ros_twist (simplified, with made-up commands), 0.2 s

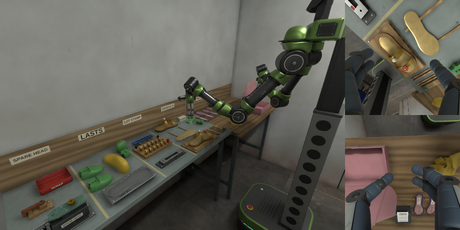R 429 -475 1072, 0 0 -100, -7 100 0, 32, tips 0 -25 145, 12 24 147, -12 24 147. L 595 400 1053, 0 0 -100, 71 -70 0, 100, tips 0 59 146, 12 -58 147, -12 -58 146. Base. Camera -136 1294 1504, 66 -65 -37, -71 -71 -2

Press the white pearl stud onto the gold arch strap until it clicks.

finished: true
